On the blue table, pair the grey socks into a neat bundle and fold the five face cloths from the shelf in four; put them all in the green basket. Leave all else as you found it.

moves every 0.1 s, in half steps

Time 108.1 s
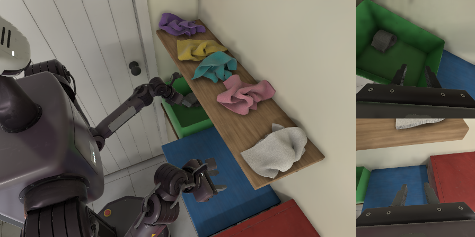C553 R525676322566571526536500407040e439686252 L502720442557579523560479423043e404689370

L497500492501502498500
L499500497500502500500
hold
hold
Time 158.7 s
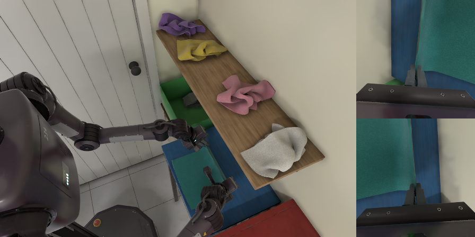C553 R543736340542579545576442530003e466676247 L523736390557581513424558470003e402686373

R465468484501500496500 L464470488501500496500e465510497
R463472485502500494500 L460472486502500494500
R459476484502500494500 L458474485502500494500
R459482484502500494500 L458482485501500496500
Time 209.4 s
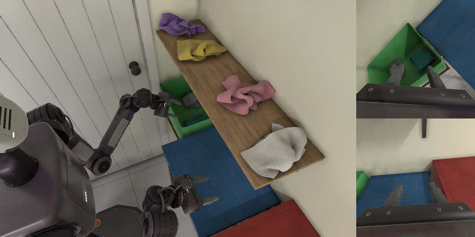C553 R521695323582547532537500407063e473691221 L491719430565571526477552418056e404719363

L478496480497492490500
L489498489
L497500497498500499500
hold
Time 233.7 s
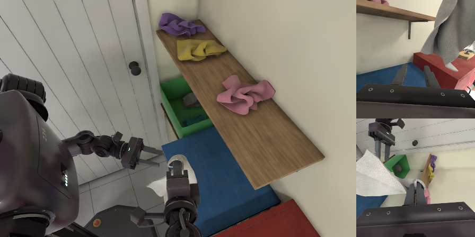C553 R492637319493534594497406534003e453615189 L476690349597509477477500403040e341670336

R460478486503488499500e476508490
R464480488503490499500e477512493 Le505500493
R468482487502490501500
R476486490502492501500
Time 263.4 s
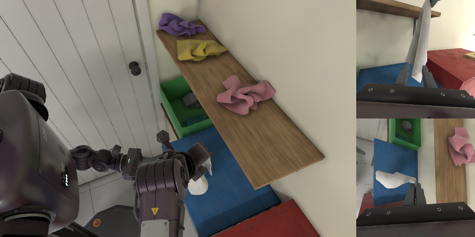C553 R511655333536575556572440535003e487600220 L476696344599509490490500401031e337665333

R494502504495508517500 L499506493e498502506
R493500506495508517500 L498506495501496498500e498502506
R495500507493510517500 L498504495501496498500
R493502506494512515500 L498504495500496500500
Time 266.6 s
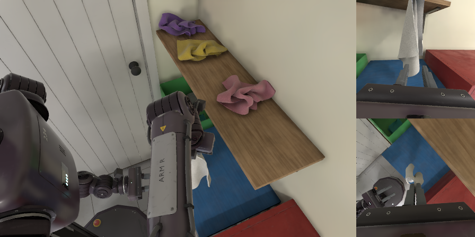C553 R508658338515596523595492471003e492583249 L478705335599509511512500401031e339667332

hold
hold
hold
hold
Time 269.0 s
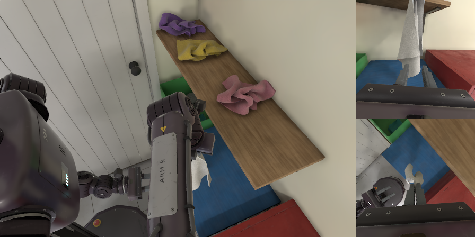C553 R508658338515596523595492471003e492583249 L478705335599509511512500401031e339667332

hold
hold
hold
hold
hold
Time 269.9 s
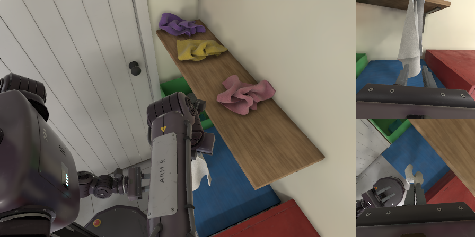C553 R508658338515596523595492471003e492583249 L478705335599509511512500401031e339667332

hold
hold
hold
hold
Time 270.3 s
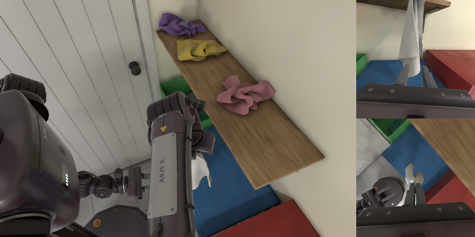C553 R508658338515596523595492471003e492583249 L478705335599509511512500401031e339667332

hold
hold
hold
hold
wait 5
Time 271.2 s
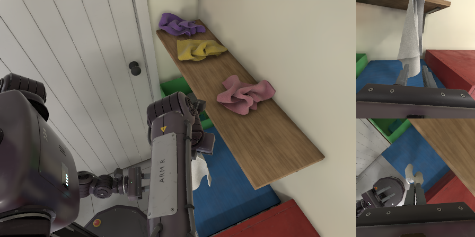C553 R508658338515596523595492471003e492583249 L478705335599509511512500401031e339667332

hold
hold
hold
hold
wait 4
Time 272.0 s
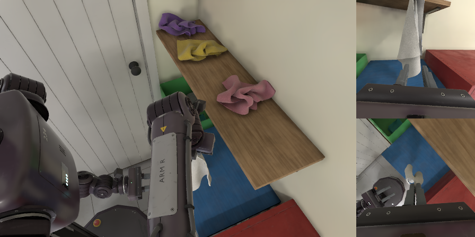C553 R508658338515596523595492471003e492583249 L478705335599509511512500401031e339667332

hold
hold
hold
hold
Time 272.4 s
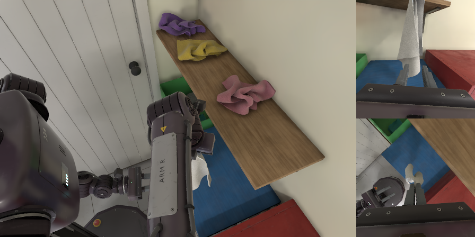C553 R508658338515596523595492471003e492583249 L478705335599509511512500401031e339667332

hold
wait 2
R499498497504500495500
R501496496508502490500
R502494494510502485500 L498498499
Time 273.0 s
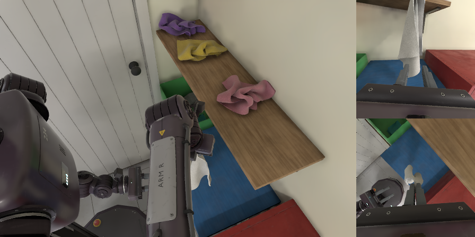C553 R509658337519595525595489470003e492583247 L478705335599509511512500401031e339667332

R504492495514502482500
R507492494515502478500
R507492494515502478500
R505492493515502478500
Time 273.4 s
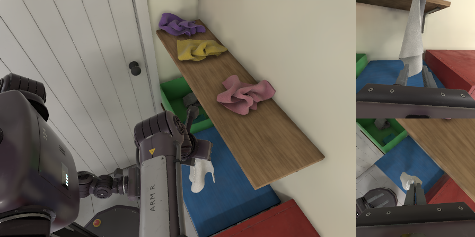C553 R510656336533588535592478467003e491585239 L478705334599509511512500401031e339667332

R504492495515502478500e492504471
R506492496513502477500
R506490496514502476500
R504492495513504477500
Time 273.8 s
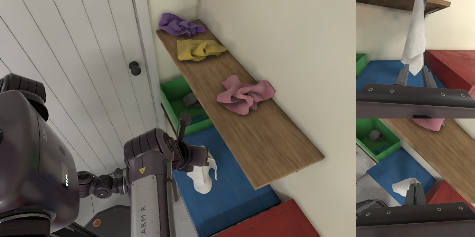C553 R512655335548576544587467463003e490586233 L478705335599509511512500401031e339667332

R504492495513506477500
R506490496510508476500
R506490496507510477500
R505490498506512479500
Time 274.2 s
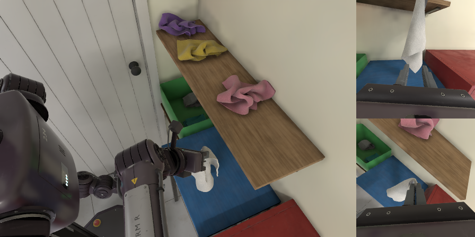C553 R514653333562563546578456455003e490587233 L478705334599509511512500401031e339667332

R506490496506514479500
R506490496507514477500e507484546
R506490496505514476500e510482556
R509490495505514476500e508482566
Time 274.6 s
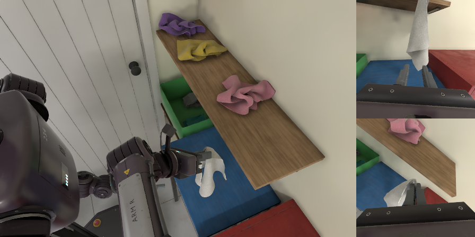C553 R516651332576550542565447446003e492585242 L478705335599509512512500401031e339667332

R508490497507514477500e503474579
R505490498506512479500e491462591
R504488500505510483500e476446598
R503490499503508488500e475456572
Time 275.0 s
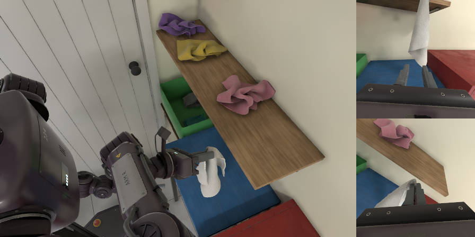C553 R518650331586536537552441438003e490576260 L478705335599509512512500401031e339667332

R501494498500504494500e487480533
R501498498501502498500
hold
hold
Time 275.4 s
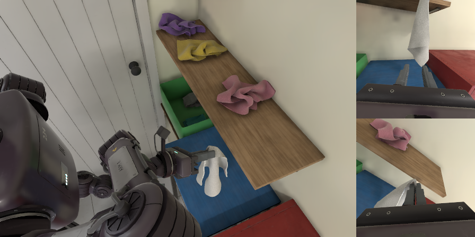C553 R519649331587533536549440437003e488574265 L478705335599509511512500401031e339667332

hold
R496498500
hold
hold
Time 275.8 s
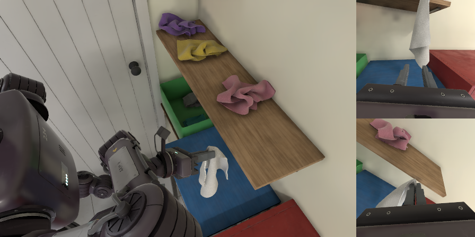C553 R518649331587533536549440437003e488574264 L478705335599509511512500401031e339667332

hold
hold
hold
hold
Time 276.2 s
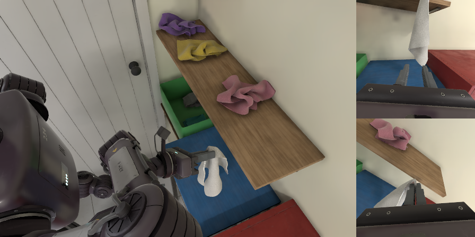C553 R518649331587533536549440437003e488574264 L478705335599509511512500401031e339667332

hold
hold
hold
hold
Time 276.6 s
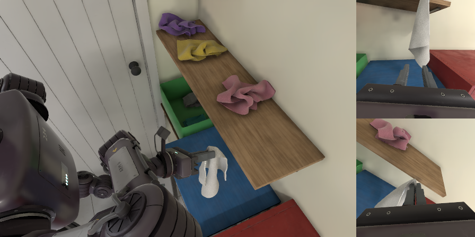C553 R518649331587533536549440437003e488574264 L478705335599509511512500401031e339667332

hold
hold
hold
hold
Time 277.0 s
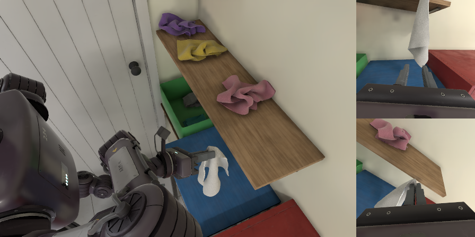C553 R518649331587533536549440437003e488574264 L478705335599509511512500401031e339667332

hold
hold
hold
hold
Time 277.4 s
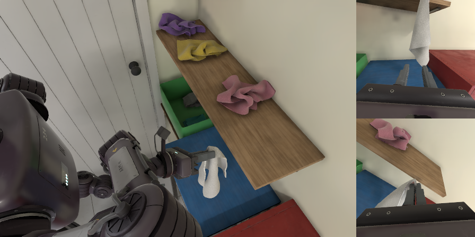C553 R518649331587533536549440437003e488574264 L478705335599509511512500401031e339667332

hold
hold
hold
hold
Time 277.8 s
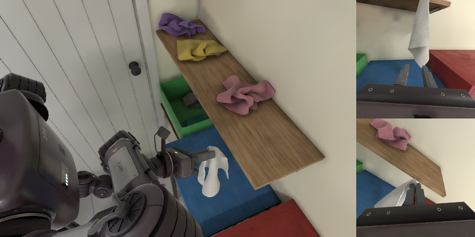C553 R518649331587533536549440437003e488574264 L478705335599509511512500401031e339667332

hold
hold
hold
hold
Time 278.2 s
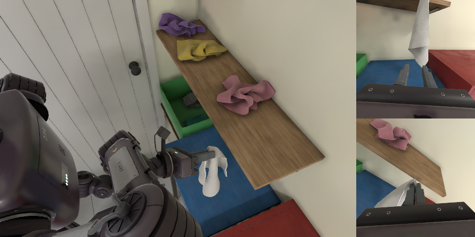C553 R518649331587533536549440437003e488574264 L478705335599509511512500401031e339667332

R497500501500496500500
R497500503501490498500
R496500505501484498500
R495500507500480500500e497508400
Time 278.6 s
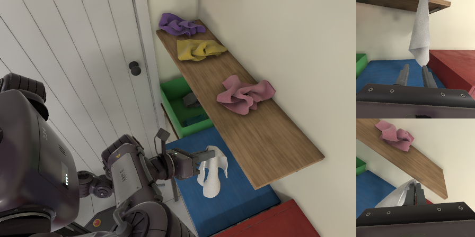C553 R519649332585533542553439440003e489574257 L478705335599509511512500401031e339667332

R493500506500478500500e488508385
R491498507501478498500e476498398
R492496510501476498500e467488420
R491496512501476498500e470494434
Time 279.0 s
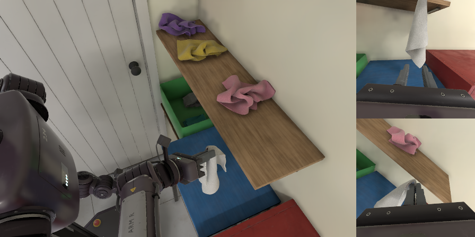C553 R518650333577533554561439449003e485575236 L478705334599509511511500401031e339667332

R490494513501476498500e487532426
R493494512501476498500e497562421
R495496507501478498500e495558438
R495496507501480498500e493544454
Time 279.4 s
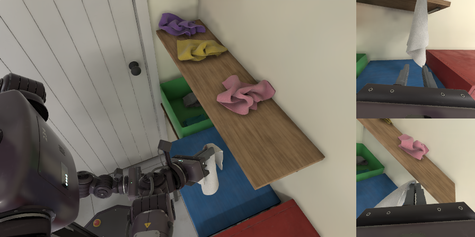C553 R518649335568532566568439460003e483584222 L478705334599509511511500401031e339667332

R493498506501484498500e493534465
R493498506501488498500e494526476
R496498505e497514486
hold
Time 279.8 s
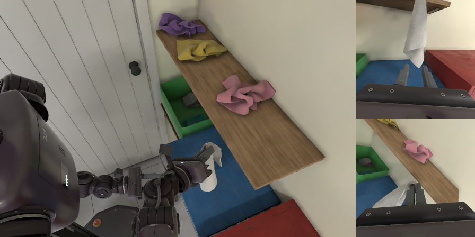C553 R517649335562530572571438465003e482590216 L478705335599509511512500401031e339667332

hold
hold
Re500518489
Re500544478
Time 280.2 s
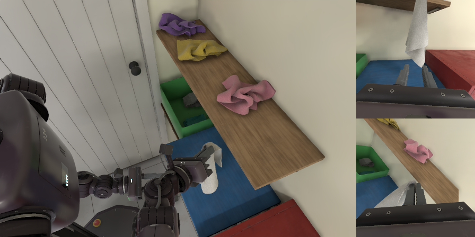C553 R517649335562531572571438465003e482592215 L478705335599509511512500401031e339667332

R496500500499498502500e498556473
Re496554477
R497498501e496550483
Re496548488
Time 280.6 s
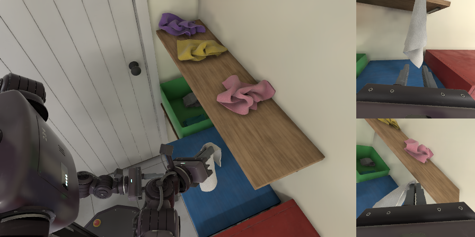C553 R517649335561531572571439466003e481603210 L478705334599509511512500401031e339667332

Re496542490
Re496542490
Re494542489
Re493538491
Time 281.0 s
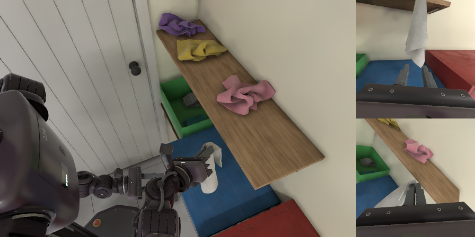C553 R517649335561531572571439466003e480612208 L478705335599509511512500401031e339667332

Re494534493
Re494534493
Re493534495
Re493534497
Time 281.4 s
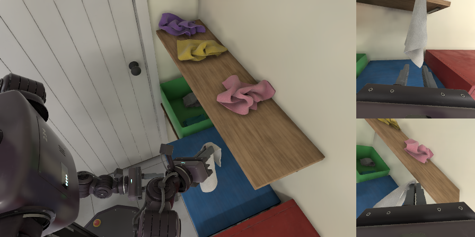C553 R517649335561531573571439466003e479620207 L478705335599509511512500401031e339667332

Re493532497
Re492532499
Re492534499
Re491534501
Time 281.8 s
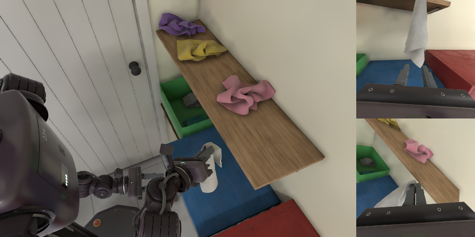C553 R517649335561531573571439466003e477627206 L478705334599509511512500401031e339667332

Re491536501
Re490538504
Re488540504
Re488540504
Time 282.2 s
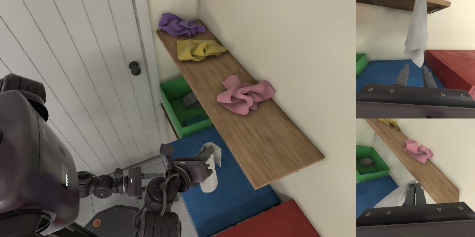C553 R517649335561531573571439466003e475635207 L478705334599509511512500401031e339667332

Re486544507
Re484548509
Re480550511
Re477554514
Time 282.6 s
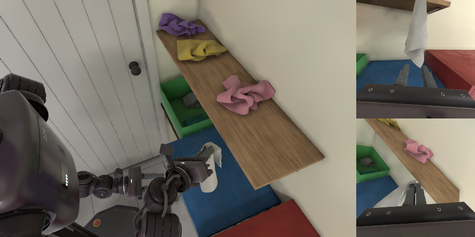C553 R517649335561531573571439466003e471646208 L478705334599509511512500401031e339667332

Re475558520
Re472564526
Re476554523
hold
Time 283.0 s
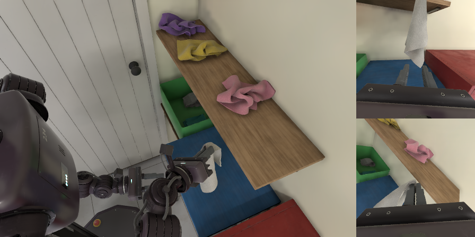C553 R517649335561531573571439466003e465658213 L478705335599509511512500401031e339667332

hold
hold
hold
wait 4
R497498501503504503500 L497498503500502500500
